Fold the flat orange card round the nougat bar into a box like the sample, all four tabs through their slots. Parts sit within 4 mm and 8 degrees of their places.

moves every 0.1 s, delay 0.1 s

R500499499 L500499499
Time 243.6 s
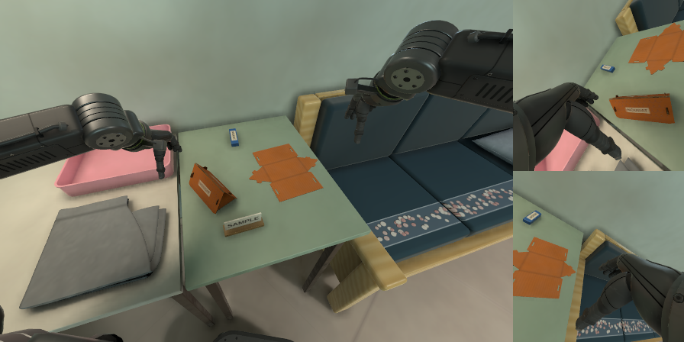C547 R557569349500600500513500599080t513490603i518589604m503590605r489590602l476588586e607526270 L444591342500600500487500401080t513510603i518411604m503410605r489410602l476412586e379548273

B502498504
B507492514
R501500499 B513484529
B520477544
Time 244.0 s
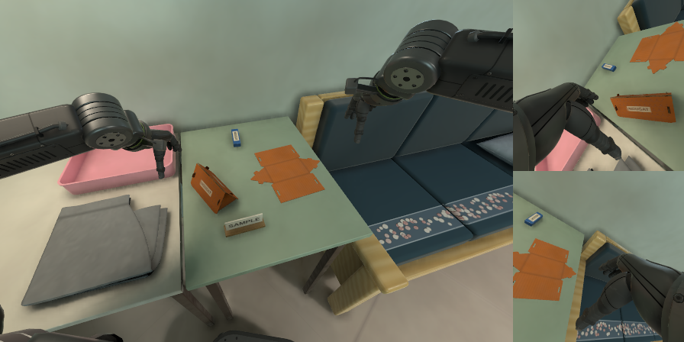C546 R557569349500600500513500599080t513490603i518589604m503590605r489590602l476588586e608526271 L444591342500600500487500401080t513510603i518411604m503410605r489410602l476412586e380548274

B527471556
B533465566
B536462573
B538460577
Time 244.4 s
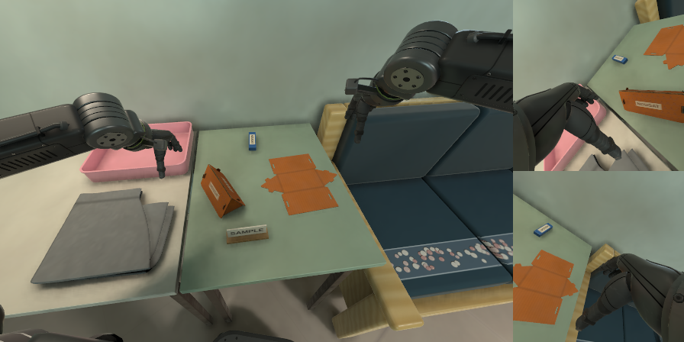C546 R557569349500600500513500599080t513490603i518589604m503590605r489590602l476588586e607526271 L444591342500600500487500401080t513510603i518411604m503410605r489410602l476412586e379548273

B539460578
B538460577
B535463572
B530467563
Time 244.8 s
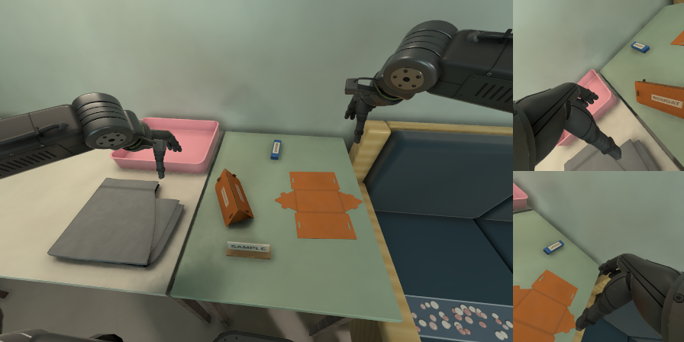C547 R557570349500600500513500599080t513490603i518589604m503590605r489590602l476588586e606526270 L443591342500600500487500401080t513510603i518411604m503410605r489410602l476412586e379548273

B525473552
B519480539
B512487525
hold
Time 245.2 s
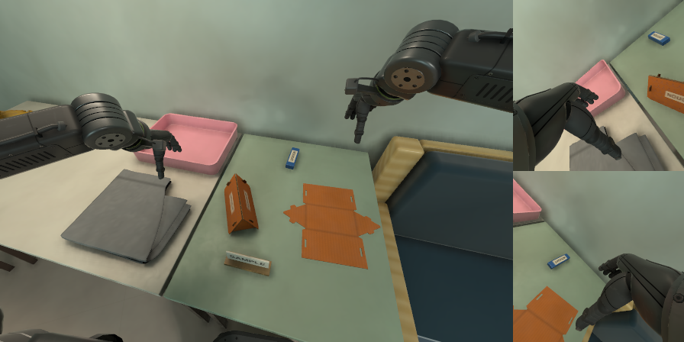C547 R557570348500600500513500599080t513490603i518589604m503590605r489590602l476588586e606525269 L443591341500600500487500401080t513510603i518411604m503410605r489410602l476412586e378548272

hold
hold
hold
hold
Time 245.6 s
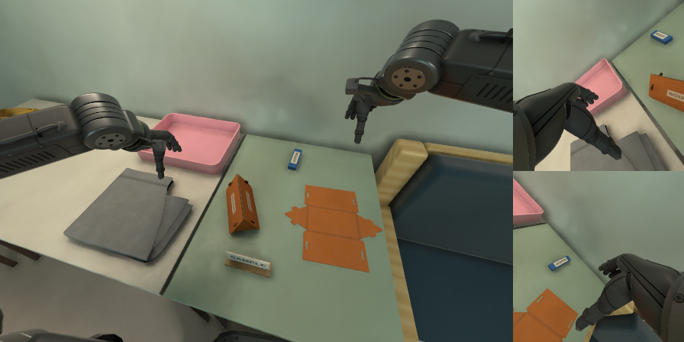C546 R557569349500600500513500599080t513490603i518589604m503590605r489590602l476588586e607526271 L444590342500600500487500401080t513510603i518411604m503410605r489410602l476412586e379548273

hold
hold
hold
hold
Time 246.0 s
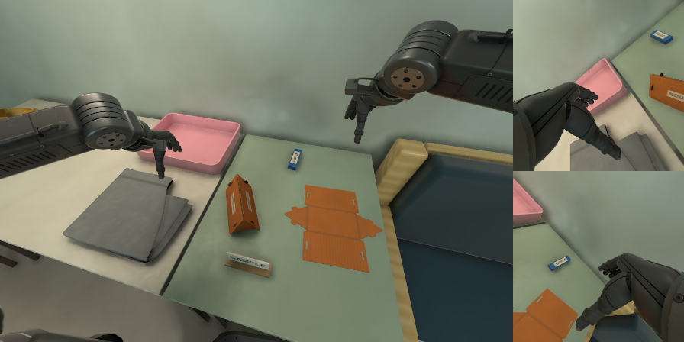C547 R557569349500600500513500599080t513490603i518589604m503590605r489590602l476588586e607526270 L444590342500600500487500401080t513510603i518411604m503410605r489410602l476412586e379548273

hold
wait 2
R500503499e499504501 Le501502501
R500506498e499507501 L500498499
R500511499e499512501 Le501508501
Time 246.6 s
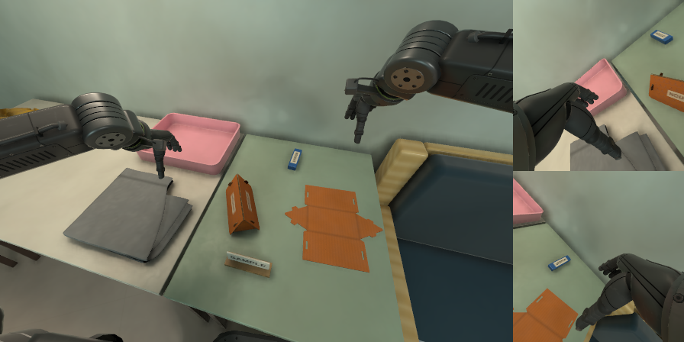C547 R557569349500600500513500599080t513490603i518589604m503590605r489590602l476588586e607526270 L443590342500600500487500401080t513510603i518411604m503410605r489410602l476412586e379548273

R501514499e500515501 Le501511502
R501518499e500519501 Le501514502
R501521499e500523501 Le502516502
R500524498e499526501 Le502518503
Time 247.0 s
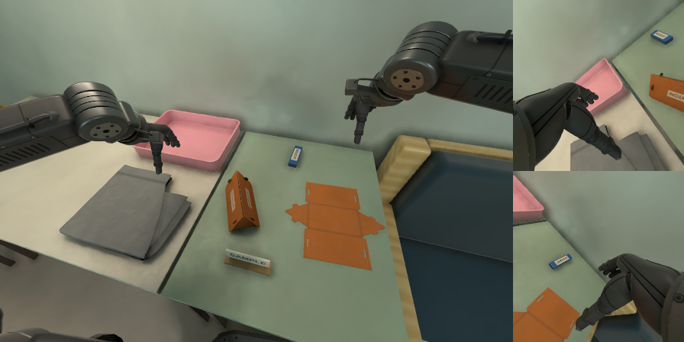C547 R557570349500600500513500599080t513490603i518589604m503590605r489590602l476588586e607526270 L443585342500600500487500401080t513510603i518411604m503410605r489410602l476412586e379547273

R500527499e499528501 Le503520503
R500528499e499529501 Le503521503
R500529499e499530501 Le503521504
R500529499e499530501 Le503521504
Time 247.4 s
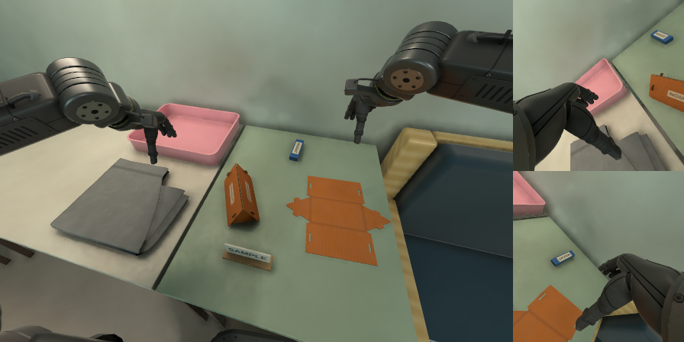C547 R557570349500600500513500599080t513490603i518589604m503590605r489590602l476588586e607526270 L443576342500600500487500401080t513510603i518411604m503410605r489410602l476412586e380545274

R501528499e500530501 Le504520504
R501527499e500529501 Le504519505
R501525499e500527501 Le504518504
R500523498e499524501 Le504515504
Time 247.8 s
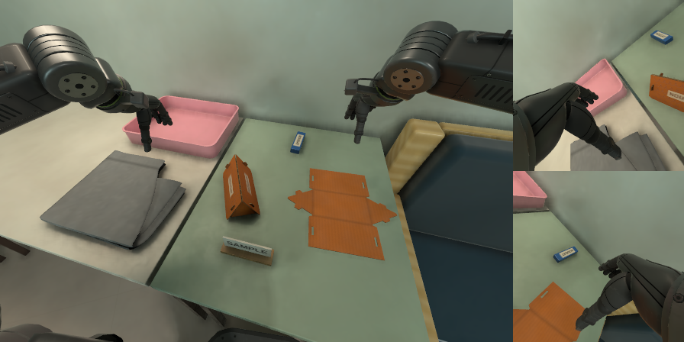C547 R557570349500600500513500599080t513490603i518589604m503590605r489590602l476588586e607526270 L443567342500600500487500401080t513510603i518411604m503410605r489410602l476412586e381542275

R500520498e499521500 L501500499e503511502
R500516499e499517501 Le503507501
R500512499e499513501
hold
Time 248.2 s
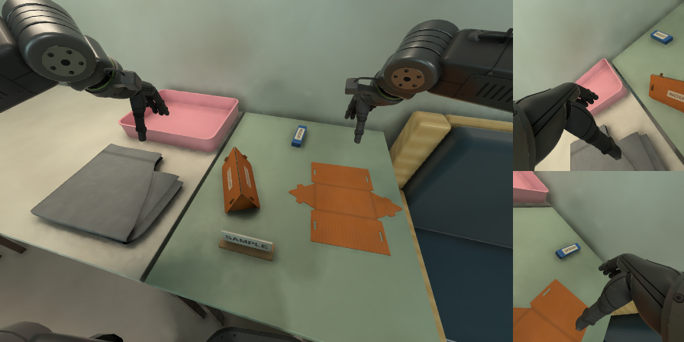C547 R557569349500600500513500599080t513490603i518589604m503590605r489590602l476588586e607526270 L444561342500600500487500401080t513510603i518411604m503410605r489410602l476412586e382539275

R500504499
hold
hold
hold
hold
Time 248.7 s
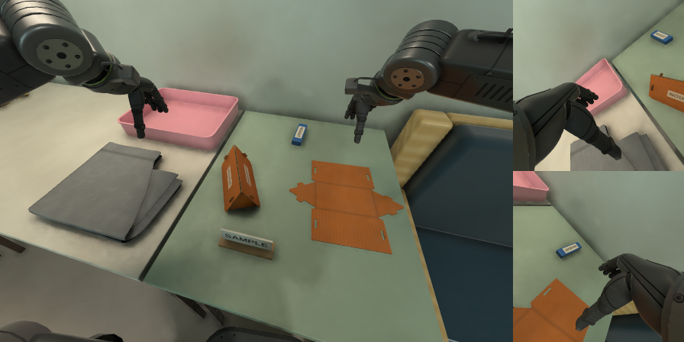C547 R557569349500600500513500599080t513490603i518589604m503590605r489590602l476588586e607526270 L444560342500600500487500401080t513510603i518411604m503410605r489410602l476412586e382538275

Rm500499500
Ri498500500m500487500r500493501l500499501
Ri497500500m500460488r500468497l501483506
Ri496500500m501453471r501447476l505456499
Ri497500500m502463460r502453458l506447476
